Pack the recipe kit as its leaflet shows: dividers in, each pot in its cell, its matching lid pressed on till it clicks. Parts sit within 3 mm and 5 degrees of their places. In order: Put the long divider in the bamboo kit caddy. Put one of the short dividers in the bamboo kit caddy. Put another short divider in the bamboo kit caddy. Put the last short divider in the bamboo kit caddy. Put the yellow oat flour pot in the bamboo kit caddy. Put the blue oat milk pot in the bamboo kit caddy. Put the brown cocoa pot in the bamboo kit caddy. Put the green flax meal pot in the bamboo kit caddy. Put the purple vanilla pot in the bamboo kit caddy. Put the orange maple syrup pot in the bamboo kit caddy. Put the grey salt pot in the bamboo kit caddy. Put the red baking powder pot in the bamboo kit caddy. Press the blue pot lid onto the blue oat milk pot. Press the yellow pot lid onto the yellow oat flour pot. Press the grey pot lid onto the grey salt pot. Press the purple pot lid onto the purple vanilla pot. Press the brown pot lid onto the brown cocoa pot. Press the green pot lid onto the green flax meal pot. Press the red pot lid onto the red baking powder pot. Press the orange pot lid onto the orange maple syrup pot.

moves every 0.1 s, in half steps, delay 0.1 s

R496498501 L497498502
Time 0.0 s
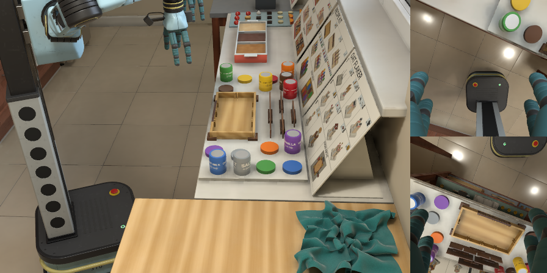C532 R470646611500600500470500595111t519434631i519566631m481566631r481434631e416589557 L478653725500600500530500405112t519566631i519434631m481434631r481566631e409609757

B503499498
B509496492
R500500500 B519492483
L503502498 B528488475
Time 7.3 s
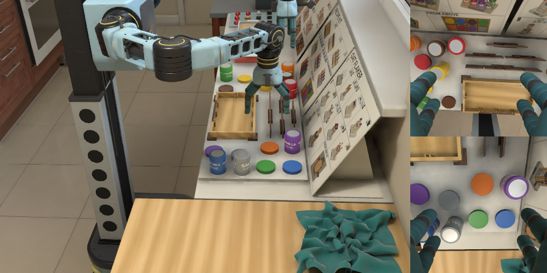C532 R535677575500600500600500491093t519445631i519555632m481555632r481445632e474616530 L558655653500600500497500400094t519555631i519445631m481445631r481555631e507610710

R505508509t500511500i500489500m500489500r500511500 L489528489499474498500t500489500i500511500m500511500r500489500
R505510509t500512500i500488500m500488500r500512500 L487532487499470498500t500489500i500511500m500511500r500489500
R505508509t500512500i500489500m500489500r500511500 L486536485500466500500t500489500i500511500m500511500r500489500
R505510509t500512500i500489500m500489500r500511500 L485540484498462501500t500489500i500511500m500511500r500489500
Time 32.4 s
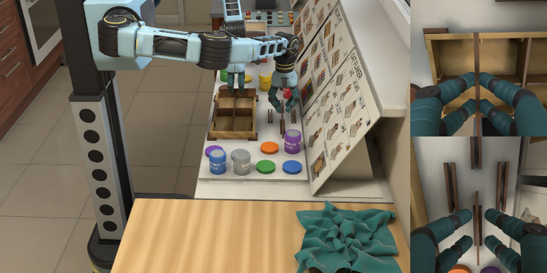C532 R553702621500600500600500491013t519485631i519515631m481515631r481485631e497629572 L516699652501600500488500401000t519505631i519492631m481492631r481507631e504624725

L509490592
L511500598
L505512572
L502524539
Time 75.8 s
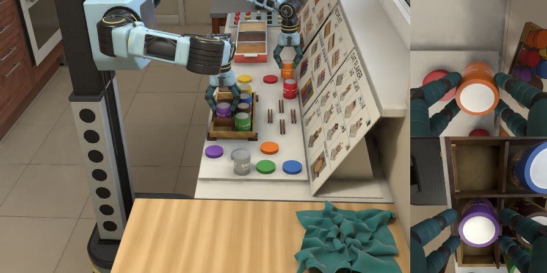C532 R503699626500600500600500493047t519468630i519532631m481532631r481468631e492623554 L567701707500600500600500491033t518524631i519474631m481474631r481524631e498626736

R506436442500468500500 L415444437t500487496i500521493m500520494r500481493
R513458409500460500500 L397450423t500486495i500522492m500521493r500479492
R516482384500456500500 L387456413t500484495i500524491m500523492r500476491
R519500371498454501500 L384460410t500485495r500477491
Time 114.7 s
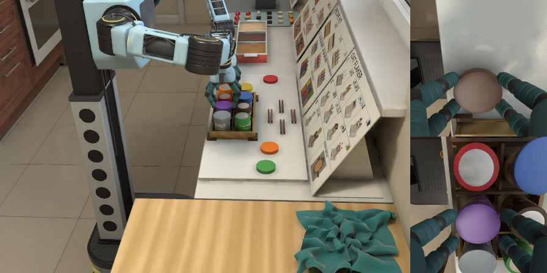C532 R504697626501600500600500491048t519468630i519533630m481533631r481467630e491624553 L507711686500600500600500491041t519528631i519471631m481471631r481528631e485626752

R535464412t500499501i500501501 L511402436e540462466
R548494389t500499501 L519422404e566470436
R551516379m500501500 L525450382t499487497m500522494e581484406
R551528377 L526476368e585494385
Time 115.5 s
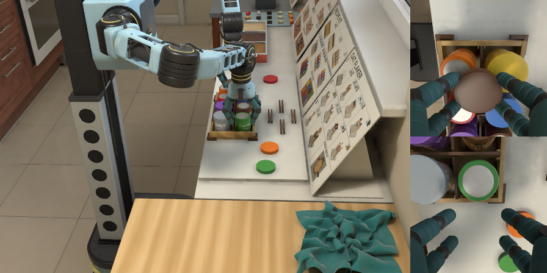C532 R519697592500600501600500491051t519466631i519534631m481534631r481466631e476621533 L514695653500600501600501491040t519527630i519471631m481471631r481527631e503620728

R551534379 L527504362
R551536379 L524504378
R549534381 L520504398
R544530394 L511502436
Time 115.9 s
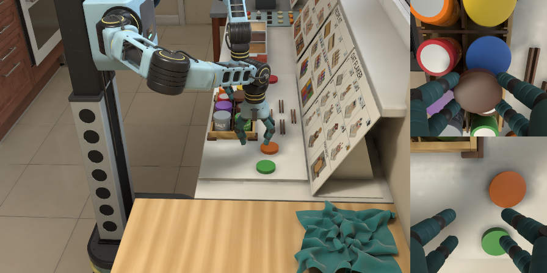C532 R528704569500600501600500491051t519466631i519534631m481534631r481466631e469623527 L519696629499600501600501491040t519527630i519471631m481471631r481527631e509624703

R537524411 L505502468
R524514446
R512506473
hold
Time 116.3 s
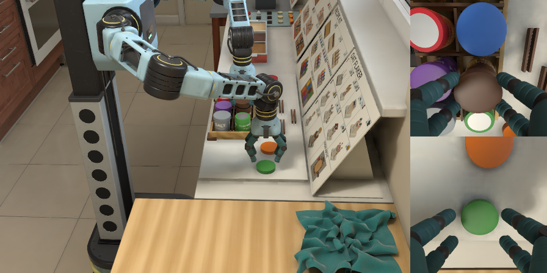C532 R533708558500600501600500491051t519466631i519534631m481534631r481466631e468625526 L520696625500600500600500491040t519527630i519471631m481471631r481527631e509624699

hold
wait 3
R498498504
L499498506
R498498504
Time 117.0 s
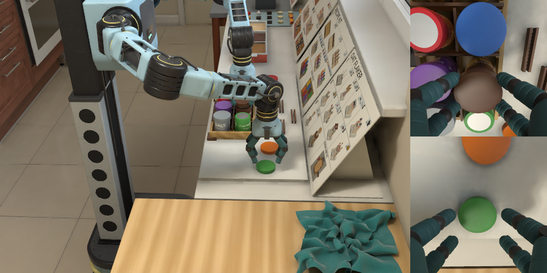C532 R534708557500600501600500491051t519466631i519534631m481534631r481466631e468625526 L520696625500600500600500491040t519527630i519471631m481471631r481527631e509624699

R498498504
hold
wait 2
R498516504498500501500t500498500i500502500m500502501r500498500e508500507 L498506501t500480494i500532488m500532488r500469488
R496532505e514506512 L501514502t500475491i500538483m500539483r500462483
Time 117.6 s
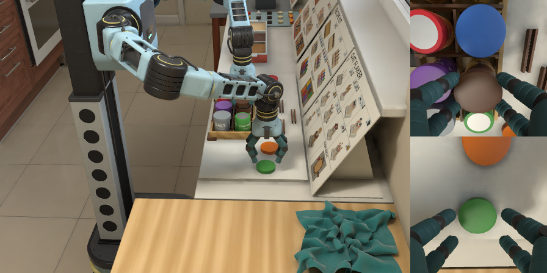C532 R534708557500600501600500491051t519466631i519534631m481534631r481466631e468625526 L520696625500600500600500491040t519527630i519471631m481471631r481527631e509624699

R496542505m500502500 L501522502t499475491i500539482m500539482r500462482
R497540502 L501526502m500539482
R497528502 L498536501t499475491
L498542501
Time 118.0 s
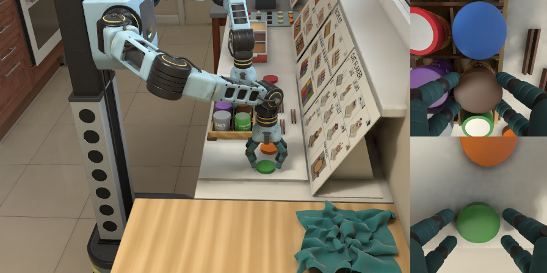C532 R533714558500600500600500491054t519465631i519535631m481536631r481465631e471627528 L521700625500600500600500491039t519527630i519471631m481472631r481527631e508626698

L497536502
R498500501 L497526502
L497516502
L497506502
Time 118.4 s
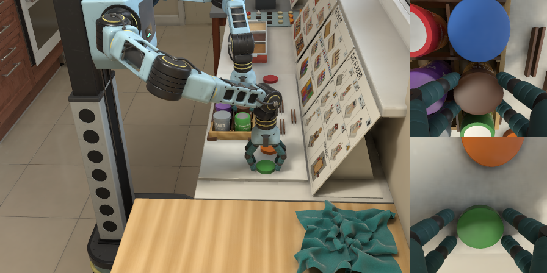C532 R533715558500600500600500491055t519464631i519535631m481536631r481465631e471627529 L521702625501600500600499491038t520527630i519472630m481473630r481527630e508627698

L497504502
hold
hold
hold
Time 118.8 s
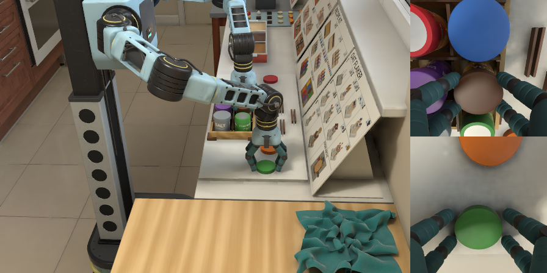C532 R533716558500600500600500491055t519464631i519535631m481536631r481465631e471627529 L521702625500600500600500491039t520527630i519472630m481473630r481527630e508627698

hold
R498502501t500505500i500495500m500495500r500505500 L497502502t499487496i500521494m500520494r500479494
R498504501 L497500502t499500500i500499500m500499500r500499500
Rt500505500i500495500m500495500r500505500 Lt500502500i500498500m500498500r500502500
Rt500505500i500495500m500495500r500505500 Lt500504500i500496500m500497500r500504500
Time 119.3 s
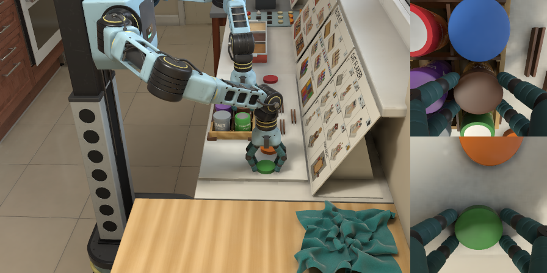C532 R533716558500600500600500491047t519469631i519532631m481532631r481468631e471627528 L521702625500600500600500491042t519528630i519470630m481470631r481529631e508627698

Rt500505500i500495500m500495500r500505500 Li500497500m500497500r500504500
R498498501t500501500i500499500m500499500r500501500 L498498501
R496490505t500505498i500491498m500491498r500509498 L500488503t500502500i500499500
R494480515t500511497i500483496m500483496r500517496 L500472503t500501500
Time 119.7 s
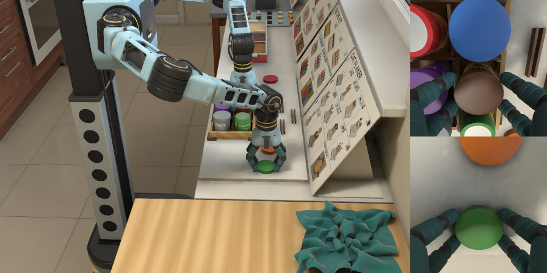C532 R533716558500600500600500491043t519471631i519530631m481531631r481470631e471628528 L521702625500600500600500491048t519532630i519467630m481468631r481532631e508627698

R487466538t500515496i500477493m500477494r500523493 L501450512
R479458564 L507434525t499501500m500499500r500501500
R474454587m500478494 L520438558t499501501i500499501
R470452602 L532456589
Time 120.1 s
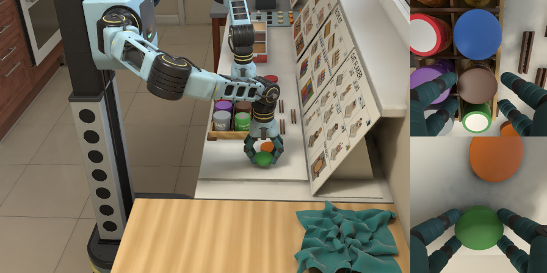C532 R531711564500600500600500491039t519473631i519528631m481529631r481472631e470626528 L521694627500600500600500491049t519533630i519467630m481467631r481533631e509624700

R470452607e530480522 L543482614
R468450611 L546504624
R468450611 L547516626
R466452610 L547522626
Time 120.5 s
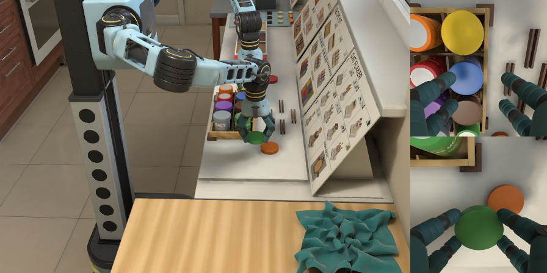C532 R527703582500600500600500491039t519473631i519528631m481529631r481472631e474623531 L528691645500600499600500491051t518534631i519466631m481467631r481533631e507621715

R466454610 L547524626e470498582
R468458609 L546524627e466502577
R471476599 L546524627e466500570
R474496584 L547524626
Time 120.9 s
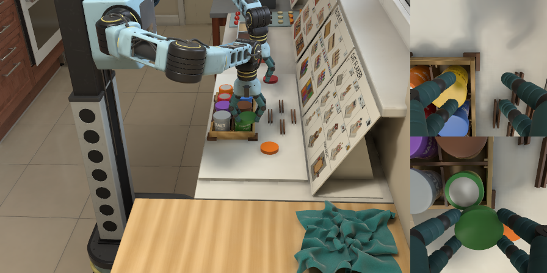C532 R522696600500600499600500491039t519473631i519528631m481529631r481472631e480621537 L537695665500600499600500491051t518534631i519466631m481467631r481533631e502621730

R482506555 L546524624
L546524624
L545528622
L544532618
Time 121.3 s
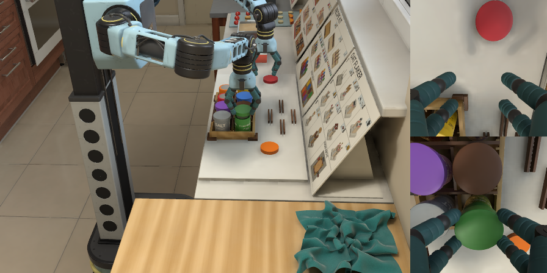C532 R519696608500600499600500491039t519473631i519528631m481529631r481472631e485621543 L545699686500600499600500491051t518534631i519466631m481467631r481533631e496622740

L539540602
L529546579
L517536548
hold
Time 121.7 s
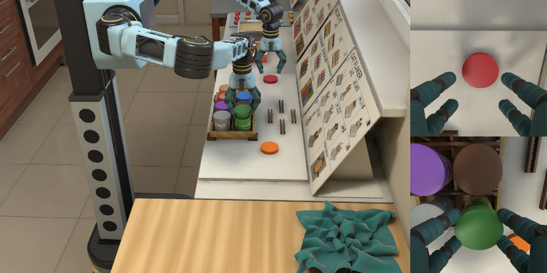C532 R519696609500600500600500491039t519473631i519528631m481529631r481472631e485621543 L551707703499600499600501491051t518534631i519466631m481467631r481533631e492625745

hold
hold
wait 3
L498498497
R498500497 L496498495
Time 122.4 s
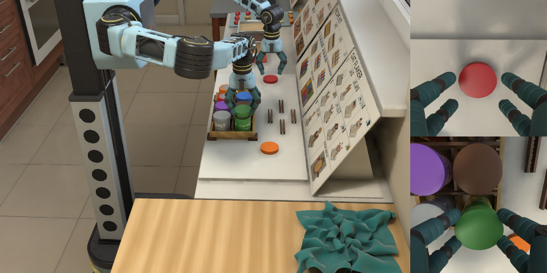C532 R519696609500600500600500491039t519473631i519528631m481529631r481472631e485621543 L552708704500600500600500491051t518534631i519466631m481467631r481533631e492626745

hold
L498498497
hold
hold
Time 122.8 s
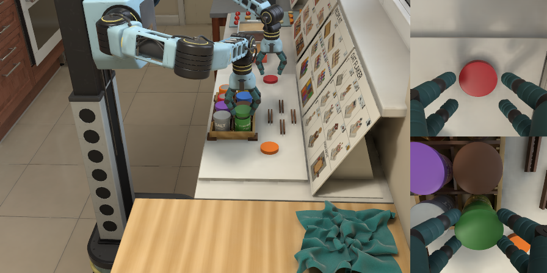C532 R519696608500600500600500491039t519473631i519528631m481529631r481472631e485621542 L552708703500600500600500491051t518534631i519466631m481467631r481533631e492626745

R496508498500502500500 L497518500t500503500i500498500m500497501r500503501
R496516498t499520494i501469488m501468488r501532488 L496536501
R496524498t499524491i501462483m501461483r501538483 L496546501t500502500m500498500
R497526500t499525491i501461482m501461482r501539482 L497542500r500501500
R497536500m501461482r501538482 L498526501
